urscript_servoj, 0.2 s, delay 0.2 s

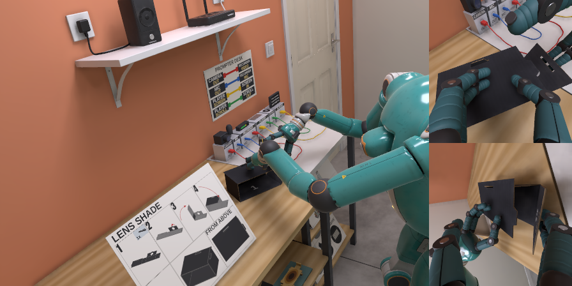R joints 18 38 7 121 -121 68 -12, 503 -245 118, 68 49 -55, -44 -32 -84, 126, tips 0 -75 145, 12 74 146, -12 74 147. L joints 75 17 -54 74 -113 46 -110, 557 -190 102, 28 -74 -62, -96 -23 -16, 35, tips 0 27 145, 12 -25 146, -12 -26 146. Torso joints 469. Base. Camera 389 1122 808, 22 -89 -40, -97 -17 -17
servoj([0.3225, 0.6678, 0.1243, 2.1184, -2.1201, 1.1922, -0.2175]) # right
rq_move(0) # right
set_thumb([0.000, -0.075, 0.145]) # right
set_index([0.012, 0.074, 0.146]) # right
set_middle([-0.012, 0.074, 0.147]) # right
servoj([1.3111, 0.2975, -0.9412, 1.2879, -1.9771, 0.8060, -1.9202]) # left
rq_move(183) # left
set_thumb([0.000, 0.027, 0.145]) # left
set_index([0.012, -0.025, 0.146]) # left
set_middle([-0.012, -0.026, 0.146]) # left
set_torso([0.469])
set_base([0.000, 0.000, 0.0000])

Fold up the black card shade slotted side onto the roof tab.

servoj([0.4402, 0.6460, 0.0801, 2.0499, -2.1617, 1.2256, -0.1889]) # right
set_middle([-0.012, 0.074, 0.146]) # right
servoj([1.3065, 0.2877, -0.9479, 1.2657, -1.9698, 0.8066, -1.9325]) # left
rq_move(174) # left
set_thumb([0.000, 0.031, 0.146]) # left
set_middle([-0.012, -0.027, 0.147]) # left
set_base([0.000, 0.000, 0.0001])
